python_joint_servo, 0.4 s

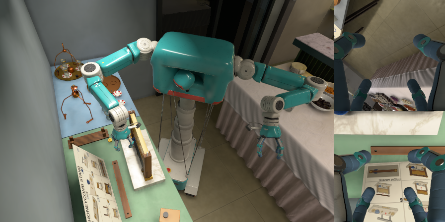R joints 68 54 -70 97 82 -84 64, 479 -243 250, 1 0 -100, 99 -14 1, 65, tips 0 -39 123, 39 0 123, 0 39 123, -39 0 123. L joints 25 89 -17 133 -119 84 -91, 418 430 382, 53 22 -82, -64 -54 -55, 82, tips 0 48 123, 48 0 123, 0 -47 123, -48 0 123. Torso joints 497. Base. Camera 1057 110 1160, -68 -16 -71, -27 96 4
right.servo_j([1.187, 0.938, -1.214, 1.685, 1.427, -1.464, 1.115])
right.gripper.move(0.065)
right.move_thumb(0.000, -0.039, 0.123)
right.move_index(0.039, 0.000, 0.123)
right.move_middle(0.000, 0.039, 0.123)
right.move_ring(-0.039, 0.000, 0.123)
left.servo_j([0.432, 1.558, -0.297, 2.323, -2.074, 1.459, -1.596])
left.gripper.move(0.082)
left.move_thumb(0.000, 0.048, 0.123)
left.move_index(0.048, 0.000, 0.123)
left.move_middle(0.000, -0.047, 0.123)
left.move_ring(-0.048, 0.000, 0.123)
torso.move(0.497)
base.move(0.000, 0.000, 0.000)

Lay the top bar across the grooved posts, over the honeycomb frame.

right.servo_j([1.113, 0.782, -1.247, 1.287, 1.367, -1.338, 0.856])
right.move_index(0.040, 0.000, 0.123)
right.move_middle(0.000, 0.040, 0.123)
right.move_ring(-0.040, 0.000, 0.123)
left.move_index(0.049, 0.000, 0.123)
left.move_middle(0.000, -0.048, 0.123)
